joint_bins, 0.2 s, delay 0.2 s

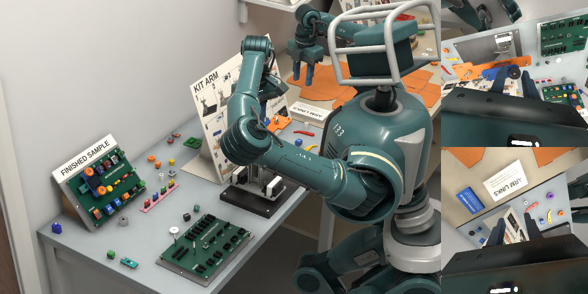R joints 93 97 -63 125 -72 115 -25, 271 -411 959, 0 0 -100, -84 55 0, 40. L joints 122 23 -82 103 -56 102 -138, 336 46 1050, 0 0 -100, 69 73 1, 32. Torso joints 252. Base. Camera 60 1492 1935, 20 -81 -54, -97 -24 0

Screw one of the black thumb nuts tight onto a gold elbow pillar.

128 128 128 128 128 128 128 93 141 128 112 128 137 118 201 73 128 128 128 128
